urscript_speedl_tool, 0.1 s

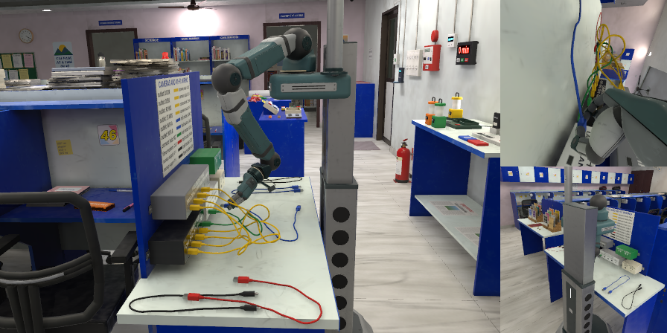R -96 488 1372, -78 63 4, -9 -4 -100, 3, tips 19 33 107, 19 58 108, 7 45 63. Base. Camera 546, -1 24 97, 100 3 0

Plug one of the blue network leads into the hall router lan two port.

speedl(in_tool([-0.009, 0.004, 0.013, 0.00, 0.00, 0.00]), a=5)
rq_move(255)
set_thumb([0.000, 0.000, 0.000])
set_index([0.000, 0.000, 0.000])
set_middle([0.000, 0.000, 0.000])
set_base([0.000, 0.000, 0.00])
